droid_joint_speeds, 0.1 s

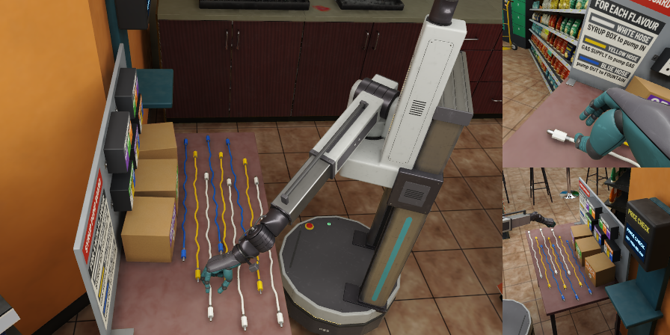R joints -67 72 206 -43 -35 85, 414 720 833, 5 37 -93, 96 25 15, 23, tips 15 28 122, 24 67 123, 6 66 123, -8 32 78, -19 32 71. Torso joints 707. Base. Camera 138 1498 2095, 17 -73 -66, -96 -29 6

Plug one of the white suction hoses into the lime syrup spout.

[-0.01, -0.08, 0.046, -0.01, 0.04, 0.01, 0.75, 0.000, 0.000, 0.000, 0.000, 0.000, 0.000, 0.000, 0.000, 0.000, 0.000, 0.000, 0.000, 0.000, 0.000, 0.000, 0.000, 0.000, 0.000, 0.00]
